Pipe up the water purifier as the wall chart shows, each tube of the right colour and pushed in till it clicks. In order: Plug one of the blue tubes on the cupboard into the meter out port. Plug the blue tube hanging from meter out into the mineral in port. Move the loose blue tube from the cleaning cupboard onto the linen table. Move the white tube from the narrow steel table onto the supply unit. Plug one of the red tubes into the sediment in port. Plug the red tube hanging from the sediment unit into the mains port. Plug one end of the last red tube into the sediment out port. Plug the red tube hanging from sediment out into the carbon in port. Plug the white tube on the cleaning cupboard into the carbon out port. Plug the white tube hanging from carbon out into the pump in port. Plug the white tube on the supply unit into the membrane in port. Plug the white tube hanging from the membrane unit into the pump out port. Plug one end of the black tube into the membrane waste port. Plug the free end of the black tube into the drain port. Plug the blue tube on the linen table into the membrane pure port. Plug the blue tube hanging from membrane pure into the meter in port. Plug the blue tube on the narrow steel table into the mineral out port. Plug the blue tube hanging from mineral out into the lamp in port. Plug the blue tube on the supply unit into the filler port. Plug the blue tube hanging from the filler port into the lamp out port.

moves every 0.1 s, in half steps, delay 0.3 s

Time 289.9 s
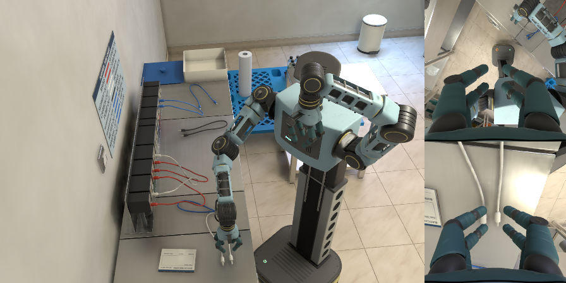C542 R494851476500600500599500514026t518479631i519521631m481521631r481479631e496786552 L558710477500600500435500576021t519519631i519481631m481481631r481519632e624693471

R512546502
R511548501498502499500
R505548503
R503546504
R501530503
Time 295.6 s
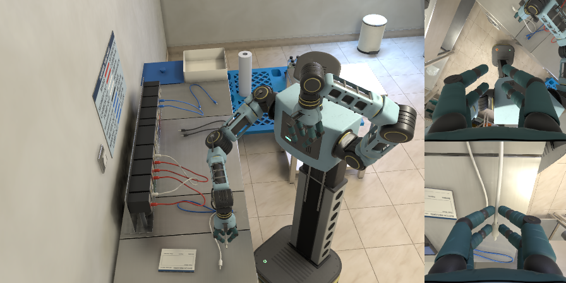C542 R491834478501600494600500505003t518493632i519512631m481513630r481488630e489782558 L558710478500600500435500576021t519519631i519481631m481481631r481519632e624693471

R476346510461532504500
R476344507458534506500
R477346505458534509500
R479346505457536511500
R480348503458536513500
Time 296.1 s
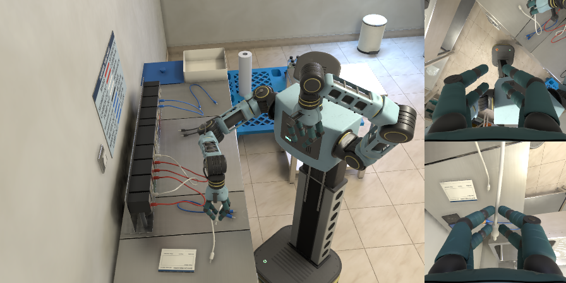C542 R485800479496596473599500485003t519493632i519512631m481513630r481488630e481774565 L558710478500600500435500576021t519519631i519481631m481481631r481519632e624693471

R480348503459536516500
R479348505460536519500
R479348505462536520500
R480354507462534523500
R478362515464534524500
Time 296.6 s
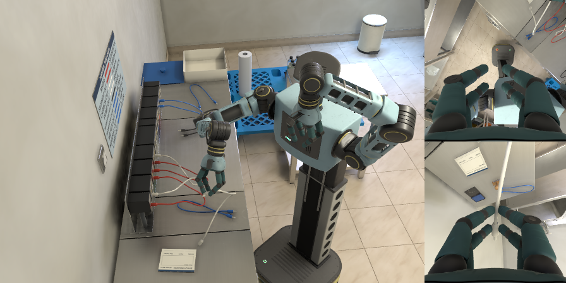C542 R479766479476582448591500459003t519493632i519512631m481513630r481488630e477764569 L558710478500600500435500576021t519519631i519481631m481481631r481519632e624693471

R473386540469534524500
R466416570475534520500
R457448602481534517500e476482572
R450470628485534515500e472484604
R447482642488532514500e477480629
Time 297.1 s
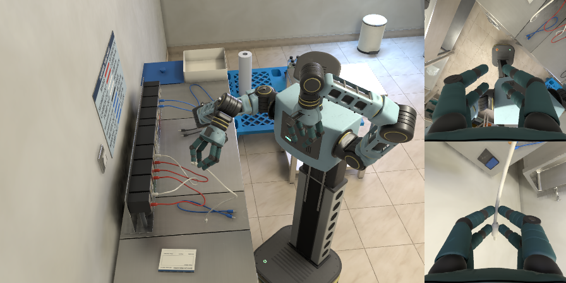C542 R473734482448559438577500436003t519493632i519512631m481513630r481488630e477752567 L558710477500600500435500576021t519519631i519481631m481481631r481519632e624693471

R446488646490532515500e486490634
R447490645492532514500e498498624
R448490643493532512500e508506618
R451492642496530511500e517510622
R456492645497528510500e530508631
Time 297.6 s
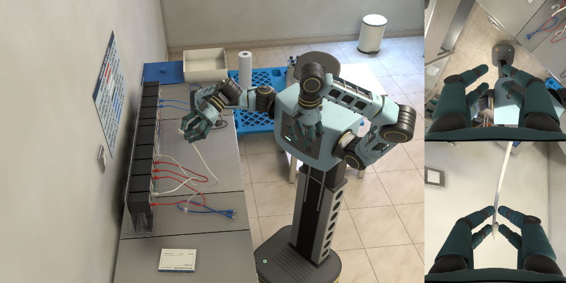C542 R462725509427543447558499419003t519493632i519512631m481513630r481488630e472748590 L558710478500600500435500576021t519519631i519481631m481481631r481519632e624693471

R466496648500520504500
R475498653502512496500
R483500655504506493500
R489500656506502489500
R493498654507500488500e670478642
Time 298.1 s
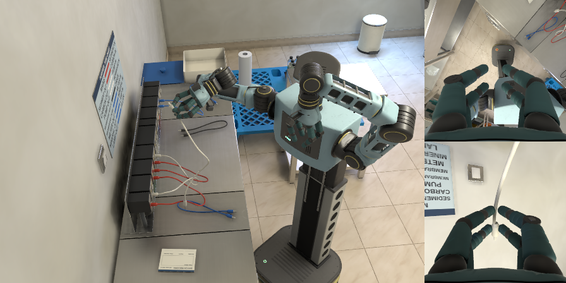C542 R451723542414535462540499408003t519493632i519512631m481512630r481488630e478750620 L557710478500600500435500576021t519519631i519481631m481481631r481519632e624693471

R494498652507500488500e664496604
R491498653504500489500e638522569
R489500652504500489500
R488500653505500487500
R490502650507500488500
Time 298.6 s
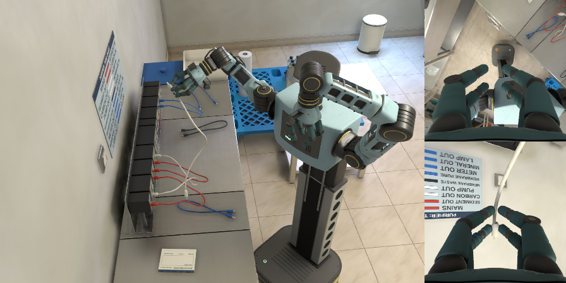C542 R448723576416542465538500408003t519493632i519512631m481512630r481488630e511746654 L558709478500600500435500576021t519519631i519481631m481481631r481519632e624693471

R493502633506502489500
R496500607505502491500
R497498563
hold
R501498503
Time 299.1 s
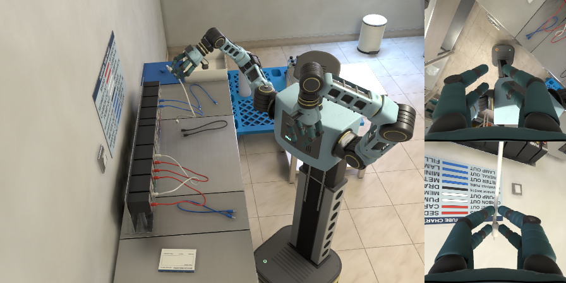C542 R446724610420550466539499408003t519493632i519512631m481512630r481488630e531753660 L557710478500600500435500576021t519519631i519481631m481481631r481519632e624693471

hold
hold
hold
R504500500
hold
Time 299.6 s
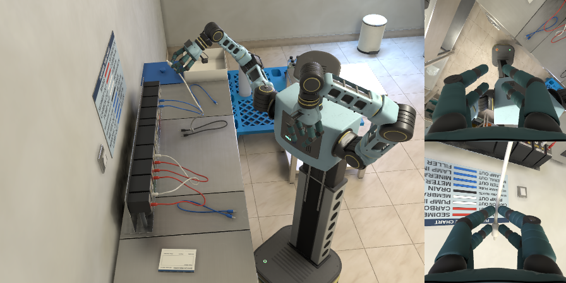C542 R446724618421552467538499408003t519493632i519512631m481512630r481488630e532753661 L558710478500600500435500576021t519519631i519481631m481481631r481519632e624693471

R505502498
R516520500503506495500
R528548504506514485500
R542580507513522468500
R548604508517528448500
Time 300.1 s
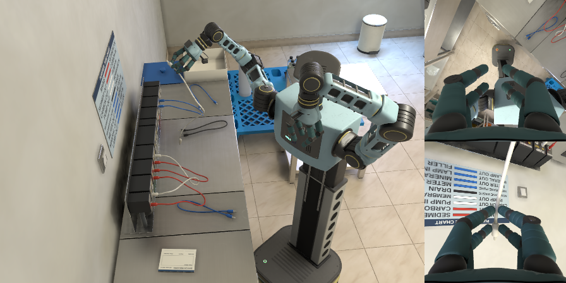C542 R446724619421552467538499408003t519493632i519512631m481512630r481488630e533753661 L558710478500600500435500576021t519519631i519481631m481481631r481519632e624693471

R540620506520530435500
R524630502518532430500
R512636500515526428500e461454492
R507638499513520427500e446464491
R511638501511512426500e438474488
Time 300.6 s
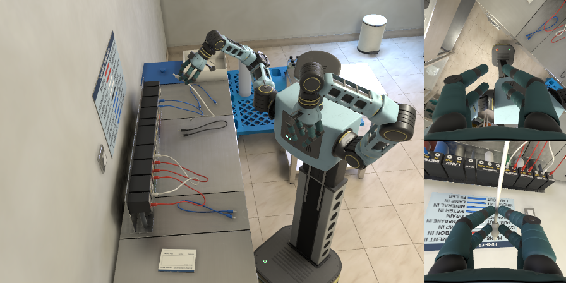C542 R454743620435574485522499402003t519493632i519512631m481512630r481488630e539750661 L558710478500600500435500576021t519519631i519481631m481481631r481519632e624693471

R515638502509506430500
R520636502507502451500
R524636502503500474500
R525636500
R522634498501500498500
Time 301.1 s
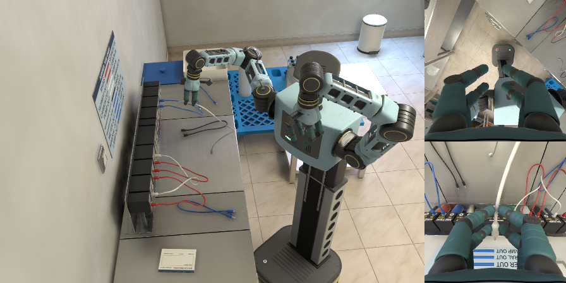C542 R456775621484599499508500400003t518493632i519512631m481512630r481488630e528742659 L557710478500600500435500576021t519519631i519481631m481481631r481519632e624692471

R499626486e477512496
R468618471
R435600453
R409582441
R392560436
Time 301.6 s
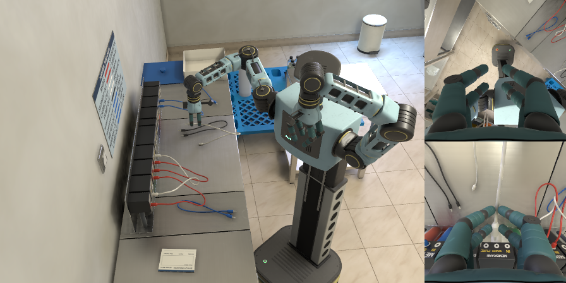C542 R460807620496600501507501400003t518493632i519512631m481512630r481488630e527742659 L558710478500600500435500576021t519519631i519481631m481481631r481519632e624693471

R384542438
R394528453
R409520470
R441512486
R472502493
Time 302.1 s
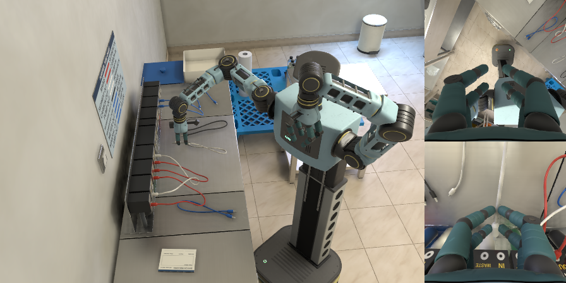C542 R440825609498600501507501400003t519493632i519512631m481512630r481488630e503749650 L557710478500600500435500576021t519519631i519481631m481481631r481519632e624693471

hold
hold
hold
hold
hold
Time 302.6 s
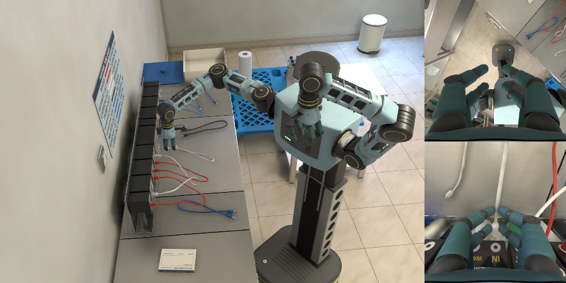C542 R427829606496600501507501400003t519493632i519512631m481512630r481488630e494754642 L557710478500600500435500576021t519519631i519481631m481481631r481519632e624693471

hold
R504496497
hold
hold
hold
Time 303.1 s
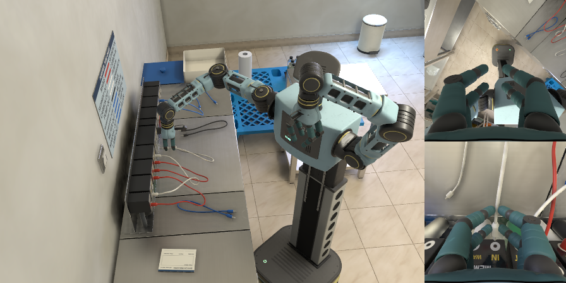C542 R427829606496600500508501400003t519493632i519512631m481512630r481488630e494754643 L557710478500600500435500576021t519519631i519481631m481481631r481519632e624693471

hold
R494498499499498497500
R487496499
R480496498498498495500
R480498498500496496500
R483498498
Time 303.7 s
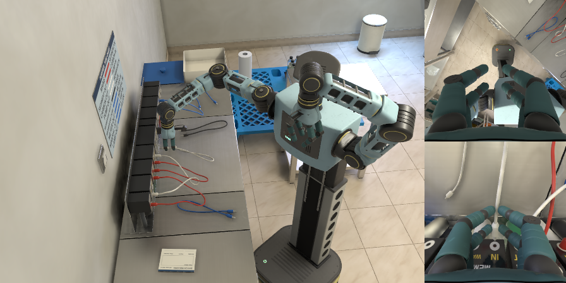C542 R427828605496600500508501400003t519493632i519512631m481512630r481488630e493754642 L557710478500600500435500576021t519519631i519481631m481481631r481519632e624693471

R488498498
R487496499
R487496499
hold
hold
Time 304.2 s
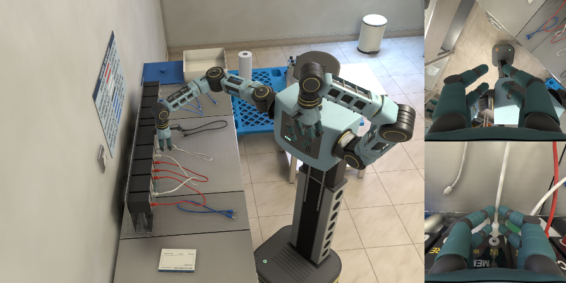C542 R422828605499600500510500400002t519493632i519512631m481512630r481488630e490756638 L557710478500600500435500576021t519519631i519481631m481481631r481519632e624693471

hold
hold
hold
R489500499t500519490i500474486m500479489r500521489
R476500498500502500500t500526484i500464477m500469481r500531481
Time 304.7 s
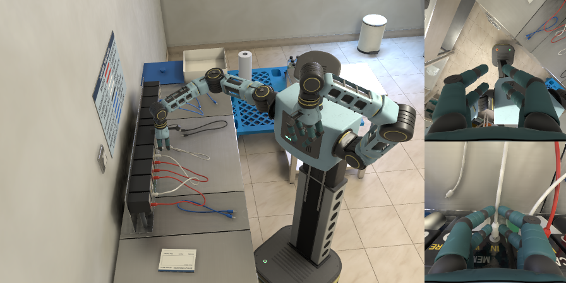C542 R421828605499600500510500400002t519493632i519512631m481512630r481488630e488756637 L558710478500600500435500576021t519519631i519481631m481481631r481519632e624693471

R472500496t500527483i500462475m500467479r500533479
R470502497
hold
hold
R487504499499500502500
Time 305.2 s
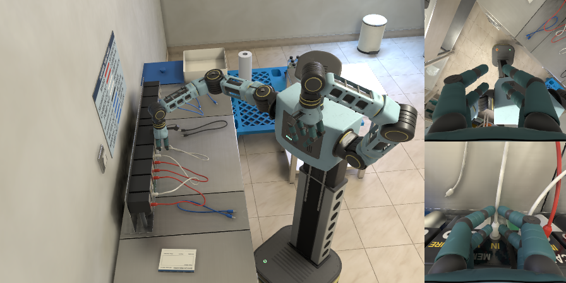C542 R419828605499600500509500400002t519493632i519511631m481512630r481489630e487757635 L559710478500600500435500576021t519519631i519481631m481481631r481519632e624693471

R494504499
R496504500
hold
hold
hold
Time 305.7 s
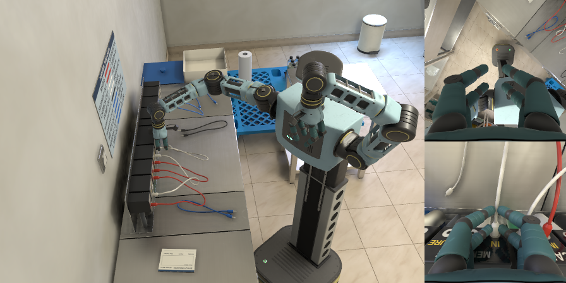C542 R418828605499600500509500400002t519493632i519511631m481512630r481488630e486757634 L559710478500600500435500576021t519519631i519481631m481481631r481519632e624693471

Ri500463475r500532479
Rt500518489i500472484m500476487r500524487
Rt500500496i500492495m500494497r500506497
Rt500488499i500508500m500507501r500492501
Rt500486499i500511500m500510501r500490501
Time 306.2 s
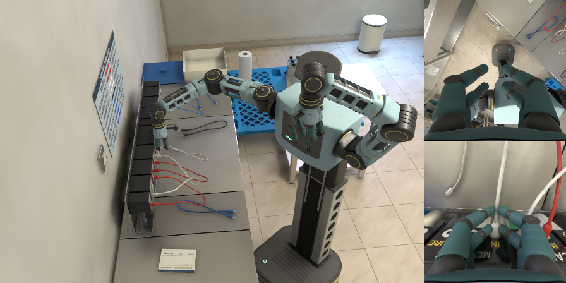C542 R418828605499600500509500400002t519493632i519511631m481512630r481488630e487757635 L558710478500600500435500576021t519519631i519481631m481481631r481519632e623693471

Rt500487501i500513501m500510501r500490501
Rt500494501i500507501m500506501r500494501
Rt500499500i500502500m500502500
R506496501t500501500r500499500
Rm500499500
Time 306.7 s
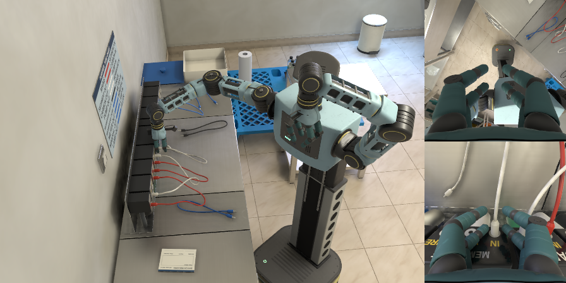C542 R417829605499600500509500400026t519479631i519521631m481521631r481479631e486757634 L557710478501600500435500576021t519519631i519481631m481481631r481519632e624693471

Rr500501500
hold
R504494500r500501500
R513470501
R524442502
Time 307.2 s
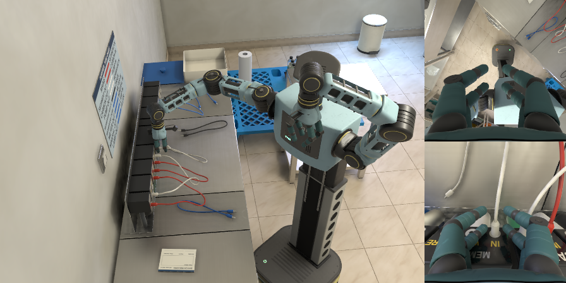C542 R417828605499600500509500400026t519479631i519521631m481521631r481478631e487757635 L557710478500600500435500576021t519519631i519481631m481481631r481519632e624693471

R537430502
R546434503
R537456502
hold
hold
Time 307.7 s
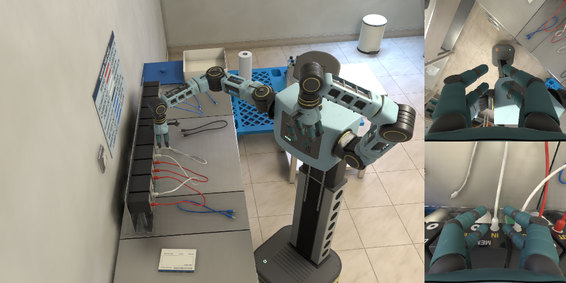C542 R421819605499600500509500400026t519479631i519521631m481521631r481479631e490755638 L558710478500600500435500576021t519519631i519481631m481481631r481519632e624693471

hold
hold
hold
hold
R506496501
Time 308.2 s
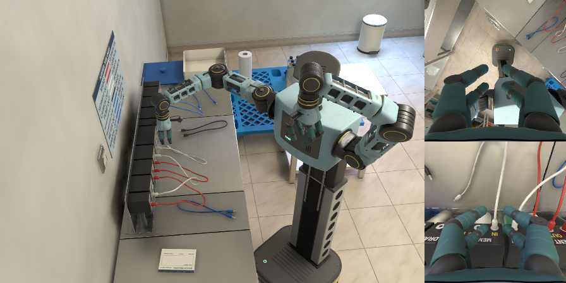C542 R424816605499600500509500400026t519479631i519521631m481521631r481479631e492753641 L557710478500600500435500576021t519519631i519481631m481481631r481519632e624693471

R506496501
R506498501
hold
hold
hold
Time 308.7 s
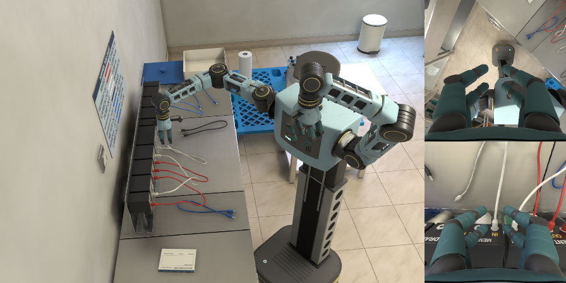C542 R425815605499600500509500400026t519479631i519521631m481521631r481479631e493753642 L557710478500600500435500576021t519519631i519481631m481481631r481519632e624693471

B499499500
B494493500
B485482500
B475470500
B469463500
B468462500
B471466500
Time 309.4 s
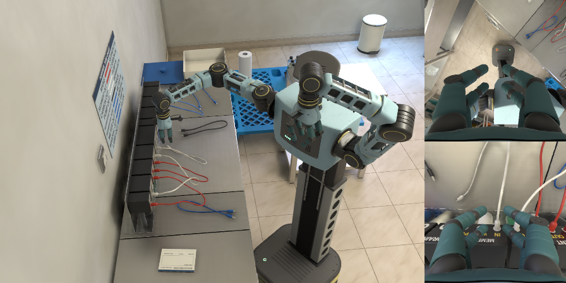C542 R425815608499600500509501400026t519479631i519521631m481521631r481479631e493753647 L558710480500600501435500576021t519519631i519481631m481481631r481519632e624693476

B478475500
B489487500
hold
hold
hold
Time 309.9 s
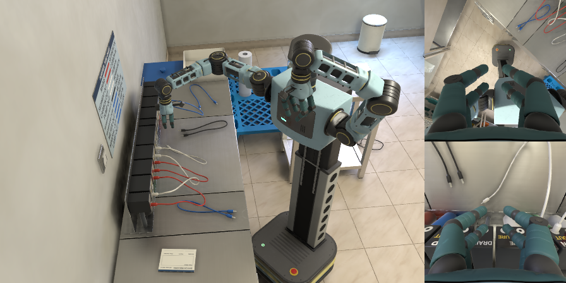C542 R425816637499600499509499400026t519479631i519521631m481521631r481479631e493753671 L557709510500600499435501576021t519519631i519481631m481481631r481519632e624693499

hold
hold
hold
hold
hold
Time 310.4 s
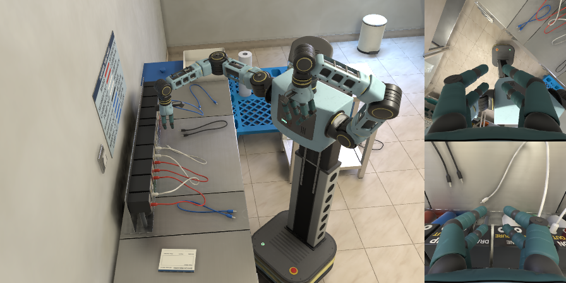C542 R425815634499600500509500400026t519479631i519521631m481521631r481479631e493753671 L557710506500600501435500576021t519519631i519481631m481481631r481519632e623693500

hold
hold
hold
R500506512499516497500
R499514518498534495500
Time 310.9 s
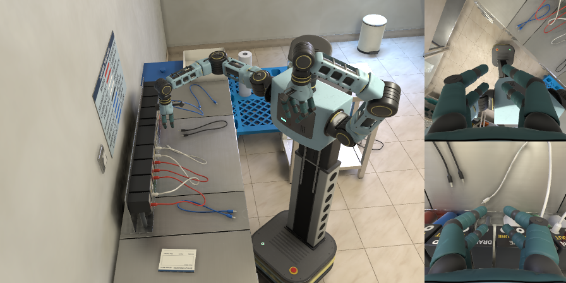C542 R425815635499600500509500400026t519479631i519521631m481521631r481479631e493753672 L557710507500600500435500576021t519519631i519481631m481481631r481519632e624693500

R499524522499554490500
R499532522497566489500
R499540518495574488500
R501546514495576488500
R501548510492576489500
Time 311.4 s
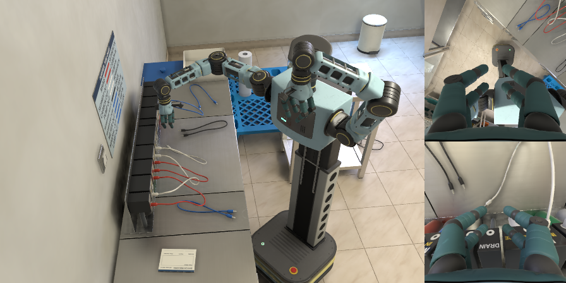C542 R425818638502600499491499400026t519479631i519521631m481521631r481479631e492753671 L557710508500600500435500576021t519519631i519481631m481481631r481519632e623693501

R502554505491572491500
R504576502494554494500
R503596499496530498500
R503600499498512499500
R503586499
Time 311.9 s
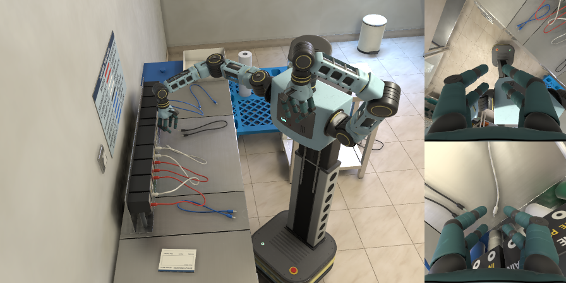C542 R424829640509599490438498422026t519479631i519521631m481521631r481479631e490756669 L557710508500600500435500576021t519519631i519481631m481481631r481519632e624693501

R504554500
R504524500
hold
hold
hold
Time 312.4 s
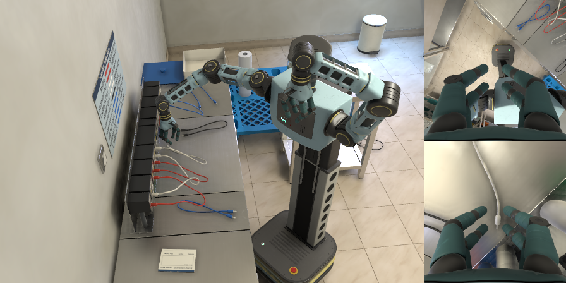C542 R424848640510599487427498431026t519479631i519521631m481521631r481479631e486761664 L557710508500600500435500576021t519519631i519481631m481481631r481519632e624693501

hold
hold
R500498500
R500498500
R501498498
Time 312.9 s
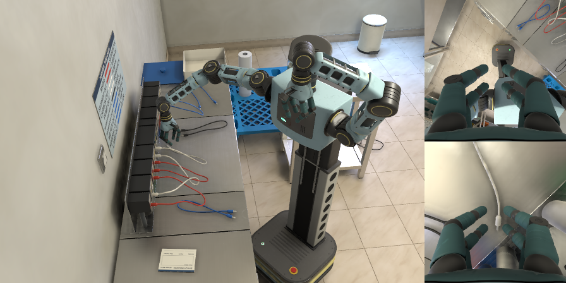C542 R424849640509599487428498431026t519479631i519521631m481521631r481479631e486761664 L557710508500600500435500576021t519519631i519481631m481481631r481519632e624693501

hold
hold
hold
R497518496510506508500
R492538493518510512500
R492550493521510516500
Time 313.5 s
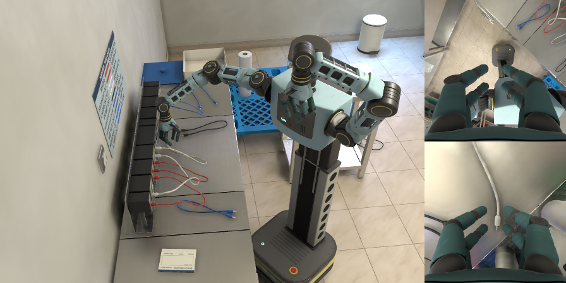C542 R424849640509599487428498431026t519479631i519521631m481521631r481479631e486762664 L557710508500600500435500576021t519519631i519481631m481481631r481519632e624693501

R495552493517508514500
R497554496
R501552498
R502536501 L504500500
hold
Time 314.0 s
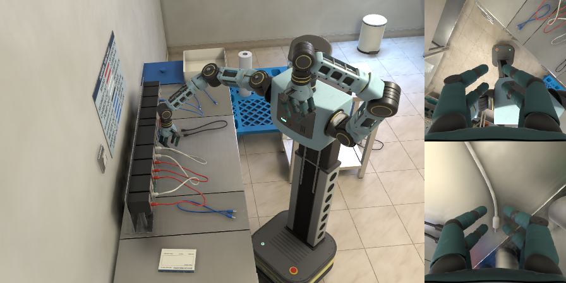C542 R422857639501600498424500435026t519479631i519521631m481521631r481479631e485764661 L557710508500600500435500576021t519519631i519481631m481481631r481519632e624693501

R503508499502500501500
hold
hold
Rt500506500i500493500m500492500r500508500
Rt500511500i500493501m500489498r500511498
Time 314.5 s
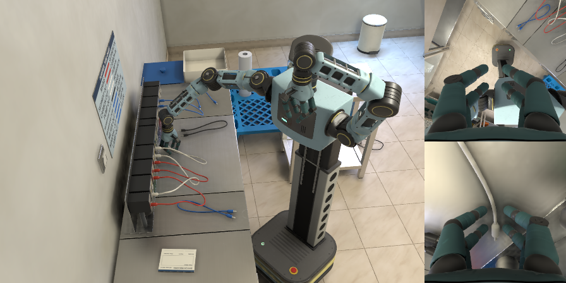C542 R422863639499600500423500436026t519479631i519522631m481521631r481479631e484768658 L558710508500600500435500576021t519519631i519481631m481481631r481519632e623693500

Rt500512501i500494501m500490498
Rt500512500
R504508502m500495499r500505499
Rt500502500m500494499r500506499
Rt500494499
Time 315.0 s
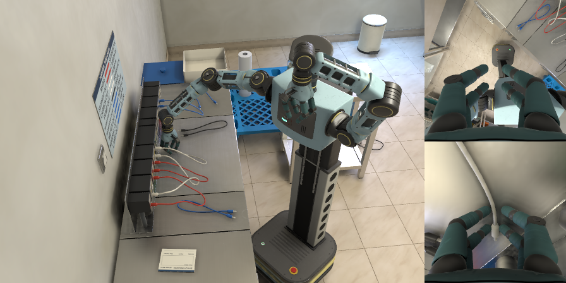C542 R421863639499600500423500436014t519487631i519517631m481514630r481486630e483768658 L558710507500600500435500576021t519519631i519481631m481481631r481519632e623693500

hold
hold
Rt500495500
Rt500497500
hold
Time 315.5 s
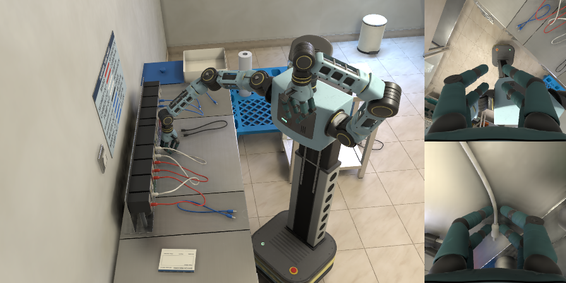C542 R421863639499600500423499436011t519488631i519516631m481514631r481486631e484768658 L557710507500600500435500576021t519519631i519481631m481481631r481519632e623693500

hold
Rt500501500
Rt500504501i500494500m500499500r500499500
Rm500499500
Rt500504500m500499500
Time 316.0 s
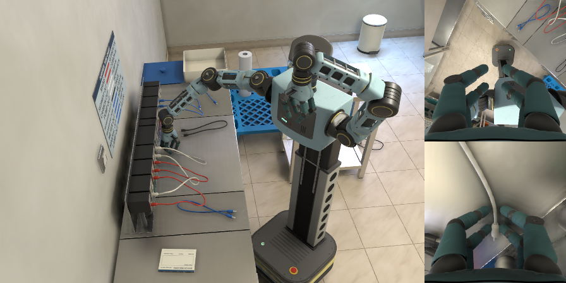C542 R421863639499600500423499436016t519484631i519516631m481514631r481487631e484768658 L558710507500600500435500576021t519519631i519481631m481481631r481519632e623693501

Rt500506500i500493500m500499500
Ri500494500
Rt500505500i500494500
Rt500506500i500493500
Rt500506499i500493499
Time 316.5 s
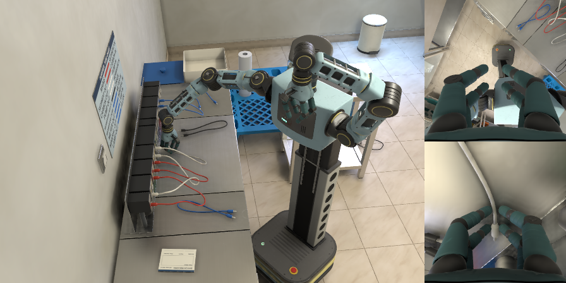C542 R421863639499600500423499436008t519489631i519513632m481514631r481485631e484768658 L558710507500600500435500576021t519519631i519481631m481481631r481519632e623693501

Rt500507499i500492499
Rt500507499
Rt500504498i500494497m500496498r500502499
Rt500509496i500485494m500488496r500511497
Rt500514493i500477490m500481492r500518493
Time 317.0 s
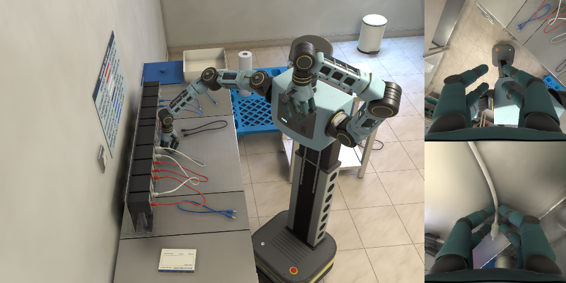C542 R421863639499600499423499436003t519493632i519513633m481514632r481485631e484768658 L558710507500600500435500576021t519519631i519481631m481481631r481519632e623693501

Rt500516492i500474488m500479490r500521491
hold
hold
hold
hold
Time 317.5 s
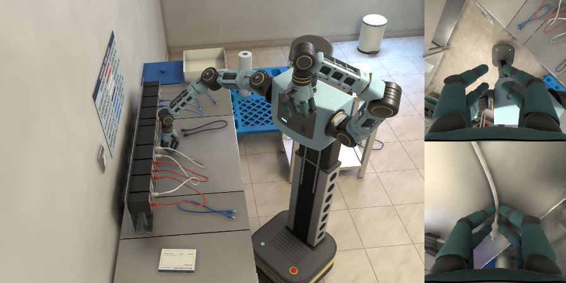C542 R422863639499600500423499436003t519494632i519513632m481512631r481487631e484768658 L558710507500600500435500576021t519519631i519481631m481481631r481519632e623693501

hold
R517476502
R528440504
R529392502500496500500
R524364502500494500500
R516350500500490500500
R510350494501488498500r500519491
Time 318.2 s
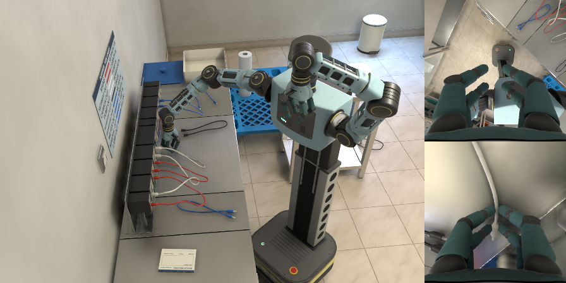C542 R423860639500600500423500436003t519494632i519513632m481512631r481487631e485765662 L557710508501600500435500576021t519519631i519481631m481481631r481519632e623693501

R515366474501486498500
R525388447499486497500
R540428415499488497500
R554464386501488498500
R561488369501488498500
